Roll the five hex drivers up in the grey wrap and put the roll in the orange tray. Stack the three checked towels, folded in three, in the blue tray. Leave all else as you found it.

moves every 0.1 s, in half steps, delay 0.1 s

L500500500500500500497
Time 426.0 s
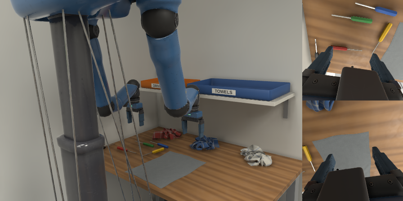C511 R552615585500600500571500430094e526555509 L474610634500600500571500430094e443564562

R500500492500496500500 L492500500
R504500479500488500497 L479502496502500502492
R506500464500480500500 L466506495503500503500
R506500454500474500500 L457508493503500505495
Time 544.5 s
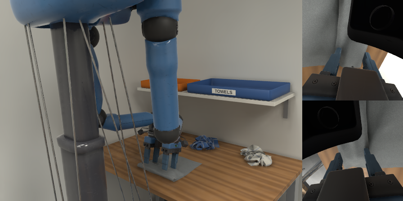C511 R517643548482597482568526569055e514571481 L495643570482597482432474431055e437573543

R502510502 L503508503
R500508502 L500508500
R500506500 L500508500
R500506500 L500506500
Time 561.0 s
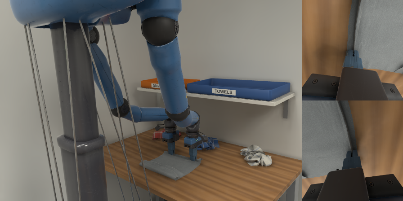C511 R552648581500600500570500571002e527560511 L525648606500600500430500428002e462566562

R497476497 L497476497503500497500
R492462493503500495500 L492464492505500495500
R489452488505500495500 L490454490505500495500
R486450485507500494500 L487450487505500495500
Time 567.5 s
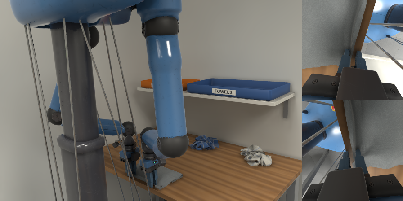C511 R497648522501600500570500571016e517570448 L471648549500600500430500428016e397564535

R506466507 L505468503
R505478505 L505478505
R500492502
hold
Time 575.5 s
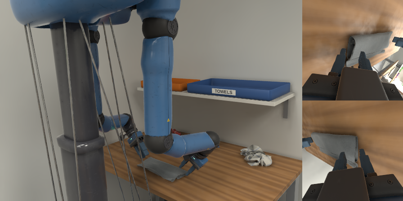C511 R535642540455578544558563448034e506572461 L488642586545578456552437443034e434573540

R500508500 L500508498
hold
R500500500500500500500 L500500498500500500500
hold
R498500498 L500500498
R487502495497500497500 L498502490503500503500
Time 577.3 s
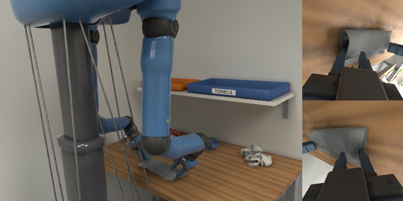C511 R524643541456579543556561445034e503572456 L491643577544579457556438445034e430572534

R500494500 L500494502
hold
L500498500
hold
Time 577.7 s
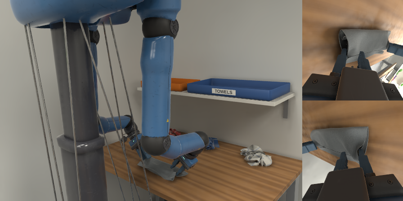C511 R524642541456579543556561445030e503572456 L491642577544579457556438445030e430572534

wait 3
R502502500500500500492 L498502500500500500492
R503504497500500500482 L497504503500500500482
R505504495 L495506505
R507506492500500500470 L493506506500500500470
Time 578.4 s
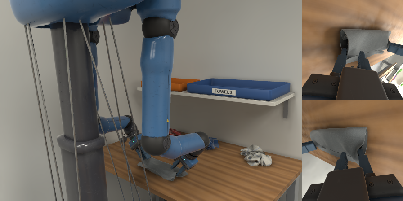C511 R525643541456579543556561445022e503572456 L490643577544579457556438445030e430572534

R507506492 L493506506
R505506495 L495506505
hold
hold
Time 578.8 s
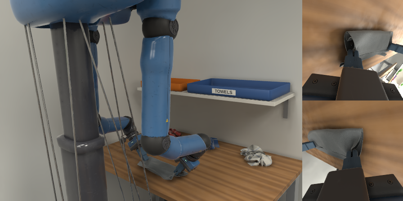C511 R526644540456579543556561445002e503572457 L489644578544579457556438445003e431572535

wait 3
R500496500 L500496500
R502492500 L500492500
R502490502 L500490500
R500486502498500498500 L500486500
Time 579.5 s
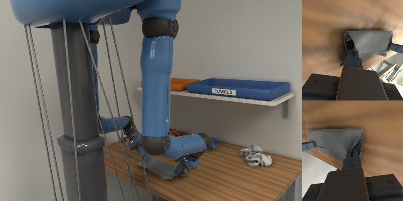C511 R526643540456579543556561445002e503572457 L489643578544579457556438445003e431572535

R500484502 L500484500502500502500
R500484502 L500482500
R500482500 L500482500
R500480500 L500482500
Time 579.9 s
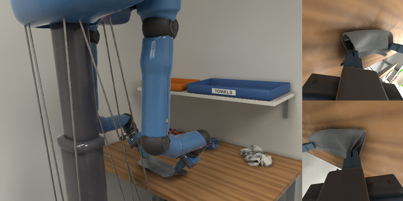C511 R526640540457580542557560444002e503571456 L489640578544580458557439444003e430572533

R502480502500500498500 L500480500500500502500
R502480502 L500480500
R500480500498500498500 L500480500502500502500
R500478500495500497500 L500478500503500503500
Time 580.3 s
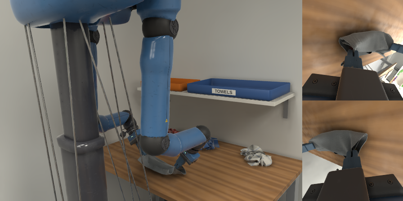C511 R527636540458580542557560444002e502571455 L489636578543580458558440444003e430572532

R500476500 L500476500503500503500
R500476500497500497500 L500476500503500503500
R500476500497500497500 L500476500503500503500
R500474500497500497500 L500474500503500503500
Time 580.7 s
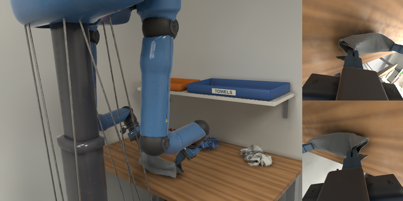C511 R527631540460582540559557442002e502571454 L489631578541582460559443443003e429572531

R500472500497500497500 L500472500505502503500
R500472502497500497500 L500472500
R500478500 L500478500502500502500
R500484500498500498500 L500484500
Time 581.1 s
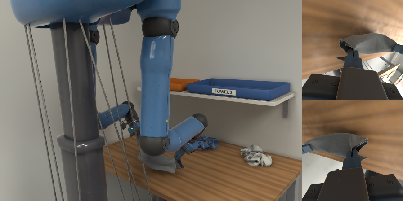C511 R527624541462584538560554441002e502571454 L489624578539584462560446441003e428572530

L500492500500500502500
hold
hold
R500498500
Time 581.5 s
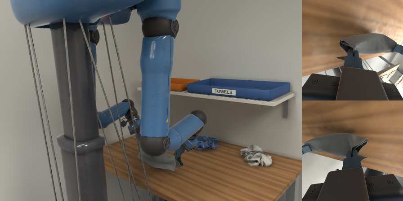C511 R527623541462585537560553440002e502571454 L489623578538585463561447441003e428572531

hold
hold
hold
hold
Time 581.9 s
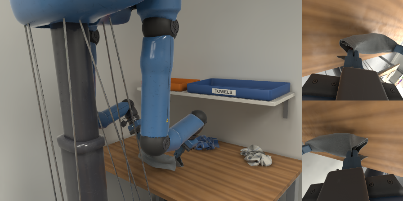C511 R527623541462585537560553440002e502571454 L489623578538585463560447441003e428572531

hold
hold
hold
hold
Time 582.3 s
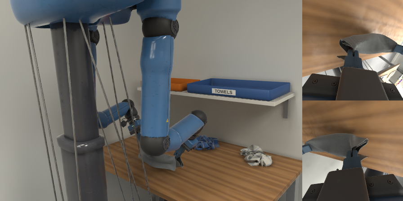C511 R527623541462585537560553440002e502571454 L489623578538585463560447441003e428572531

hold
R500496500 L500494500
R500484500e500486500 L500484500e500484498
R500468498e500468500 L500468500e500466498
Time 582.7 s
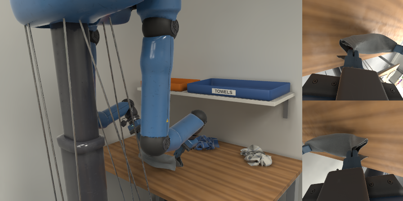C511 R527622541462585537560553440002e502571454 L489622578538585463561447441003e428572531

R500456498e500458500 L498454500e500458498
R500448500e500458500 L498448498e500458498
R500450500e500460502 L500452498e500458498
R500458500e500460502 L500458500e500460500
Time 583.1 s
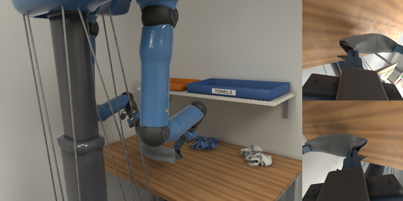C511 R527612541463585537560553440002e502563454 L489612578538585463560447441003e428563530

R500462500e500460500 L500460502e500460500
R500468500e500460500 L500468500e500460500
R500484498e500472500 Le500472498
hold
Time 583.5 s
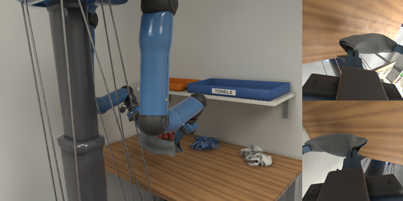C511 R527604541462585537560553440002e502554454 L489604578538585463560447441003e428554530

L500498500
R500498500
hold
hold
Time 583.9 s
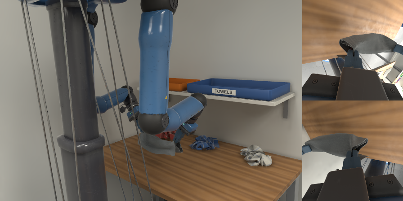C511 R527604541462585537560553440002e502553454 L489604578538585463561447441003e428553530

hold
hold
hold
hold
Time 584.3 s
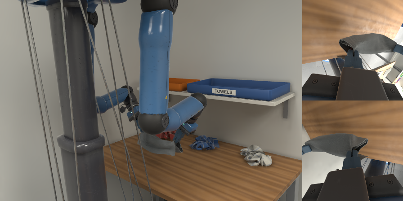C511 R527604541462585537560553440002e502553454 L489604578538585463560447441003e428553530

hold
R500490508502500498500 L500490508504500499500
R500478518505500495500 L498480519510498498500
R500468527508500492500 L498470529511498495500
R499462533510500490500 L498464535513500495500
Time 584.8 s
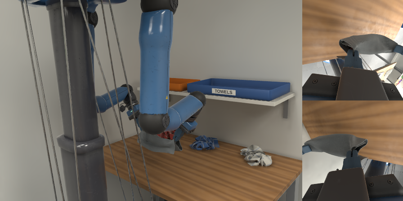C511 R527602543464585538562552441002e503553454 L489602580539586466560448439003e428553530

R498458537510500490500 L496460538515500495500
R496458540510500490500 L496458540515500495500
R496458540510500490500 L497456542515500495500
R496456540510500488500 L497456542515498495500
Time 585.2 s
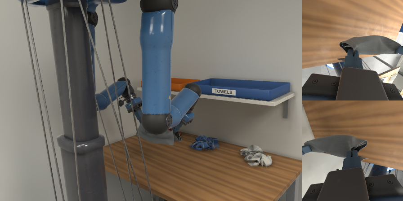C511 R526593551471585545566551445002e505553455 L489594588542587475558453434003e430553532

R495454542510500488500 L495458542517498494500
R495454544512500489500 L495456542517498494500
R493454544512500489500 L494454546517498492500
R492452547512500487500 L492452549517498492500
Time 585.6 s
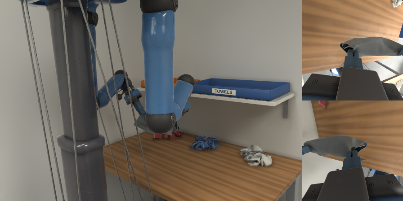C511 R526584560479583551570549449002e508554458 L488584598547587486557458429003e431554534

R492452549512500487500 L490452549517496494500
R490450549512500487500 L490452549517496494500
R488450550512500487500 L490452549517498494500
R488450550512500487500 L489448552517498494500
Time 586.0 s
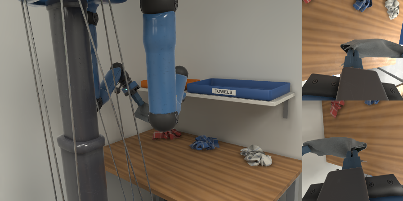C511 R524573571487580558575546453002e511554465 L486573609552586499557465426003e434554539

R488450550510502488500 L489448552517496494500
R488448550510502488500 L489448552517496492500
R490446549512500487500 L488448550517496492500
R490446547512500487500 L488448548517496494500
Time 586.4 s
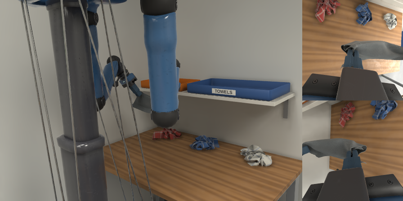C511 R521562583495576564579542455002e513554475 L484562620556582510557471423003e436554547

R488444546512500489500 L489444545517496494500
R487442544510500490500 L487440544515496493500
R487440542510500490500 L485438542513496493500
R484436540510500490500 L485438542513496495500
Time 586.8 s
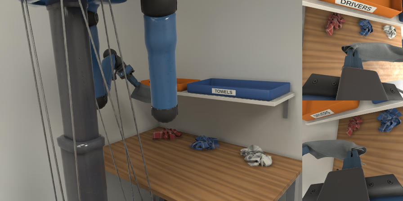C511 R519550593502571571582539459002e513552485 L481550631560577522558478421003e437553556

R484436540508500490500 L487438542513496495500
R486438540508502490500 L487438542513496493500
R490444539510502490500 L490442539513496493500
R496448538510500492500 L494450538513496495500
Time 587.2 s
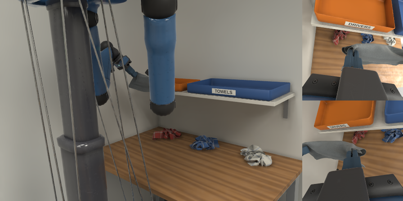C511 R516536603508566575585535461002e511549498 L478536640562572531559483421003e437551567

R502454538507500492500 L502456538511496495500
R509464539503500495500 L509462539508498498500
R518468543 L516468546504498501500
R525472550 L523472550500498502500
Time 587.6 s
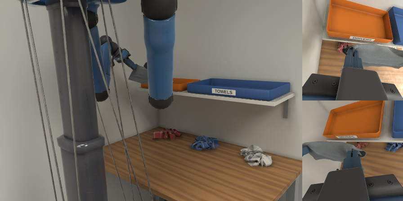C511 R516526612512561578587532462002e511544508 L478526649564568538560487421003e437548576

R530474555498502500500 L530474555
R534476554496502501500 L535476556498498502500
R538482553 L538482553
R540488551498500500500 L540486551500498502500
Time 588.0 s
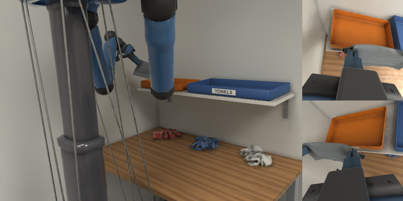C511 R523520624512563577586532461002e513537519 L485520661562569538561487422003e441541588

R543492546498500502500 L541492548500498502500
R545496545498500502500 L543496546498500502500
R547500547498500502500 L547500547498500502500
R550502549497500503500 L548502551498500502500
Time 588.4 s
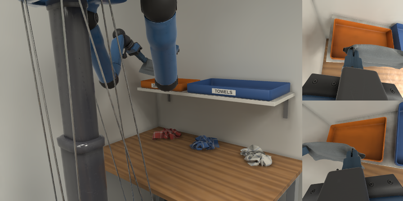C511 R532519635511564576586532460002e518530528 L495519672561570537562487422003e447535597

R550504550497500503500 L548502553498500502500
R550502550498500502500 L548502551497498505500
R547504547498500502500 L545502547
R544504543497500503500 L542502544498500502500
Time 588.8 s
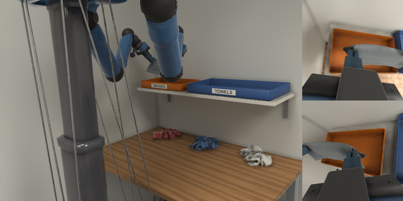C511 R543519646510566574585533459002e525522535 L506520684559573535562487423003e453527604

R539504538497500503500 L537504539498500502500
R532504532498500502500 L532504534498500502500
R526508527498500502500 L526508527498500502500
R523514522497500503500 L521512522498498502500
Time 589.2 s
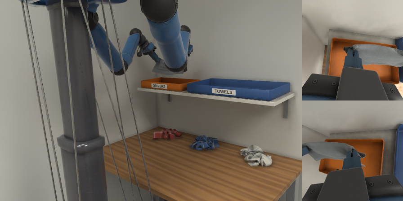C511 R553521655508568573584534458002e530512541 L515521693557575533562487423003e459519610

R518520518 L516516519498498502500
R516522515498500502500 L514520515498500502500
R512518510498500502500 L510520510498500502500
R507514505 L507514505
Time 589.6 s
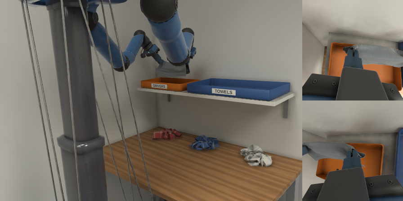C511 R557526661506570571583536458002e533505544 L520526698555577532563486423003e461515612

L502506502
R500500498 L498500500500500500500
hold
hold
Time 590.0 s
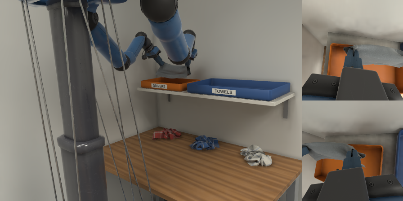C511 R558527661506570571583536458002e533505544 L520528699555577531563486423003e462515612

hold
hold
R500498498 L500496498
R500496498
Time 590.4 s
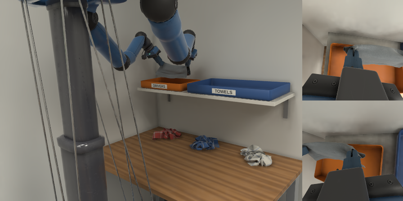C511 R558527661506570571583536458002e533505544 L520528699555577531563486423003e462515612

hold
hold
hold
hold
R500506500498500500500 L500506500
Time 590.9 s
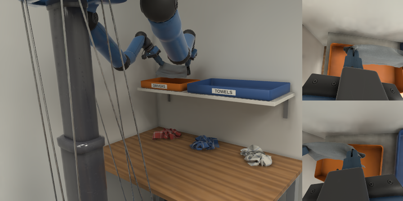C511 R558527661506570571583536458002e533505545 L520527699555577531563486423003e462515612

R502514502 L502514502498500500500
R502522502 L503522503498502500500
R505526503 L503524505498502498500
R502528502498500502500 L503526503498502498500
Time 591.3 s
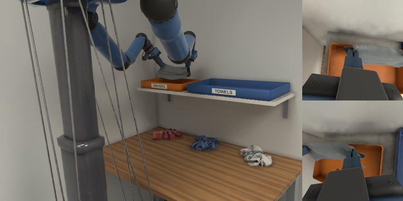C511 R558530662506571570583536457002e534505545 L521530699555578530562486423003e462515612

R502524500 L502526502498502500500
R500524498 L500524498498502500500
R500524498498500500500 L497522497498502498500
R500522498 L498520498498502498500
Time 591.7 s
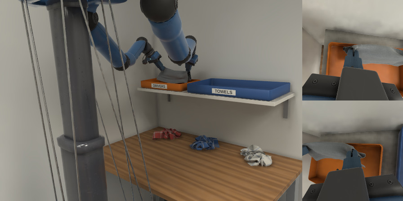C511 R559536662505571570583536457002e534505545 L521537700556578527561483423003e461515612

R500518498 L498520498498502498500
R497518497 L497516497498502498500
R497514495498500502500 L497516495
R494510491 L494510493498502500500
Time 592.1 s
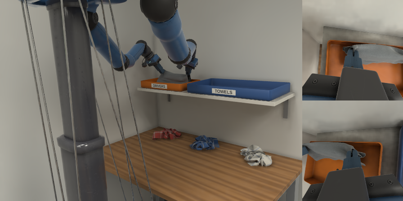C511 R559541662505572569583536457002e534505544 L521541699557578524559481422003e460515612

R491508488 L490506490496502499500
R484508485498500500500 L484506485
R482506482 L482506482498502498500
R482504482498500500500 L482504482496502499500
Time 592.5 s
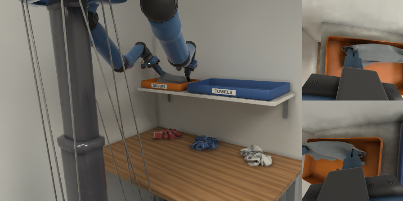C511 R556544659504573568582537456002e532510542 L519544697558579522558479422003e458518611

R484504481498500502500 L484504481
R486506483 L486504483498502500500
R486506483498500502500 L486506483496502501500
R484506483 L484506483496502499500
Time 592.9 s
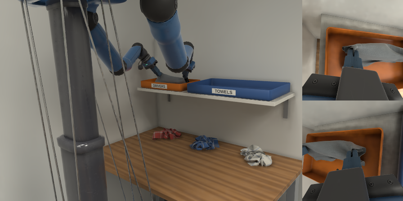C511 R553545656503573568582537456002e531514540 L515545694558579519557477421003e457521609

R484504483498500500500 L484504483496502499500
R484504481498500500500 L482504483
R482502482498500502500 L484504483498502498500
R484504485 L486502485496502499500
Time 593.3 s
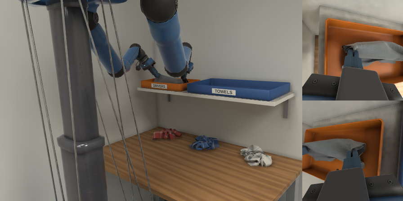C511 R549546652502574567581538455002e529520536 L511547690559579516556474421003e454524607

R492502490 L489500488
R497500495
R500500498 L500500498500502500500
L500500500
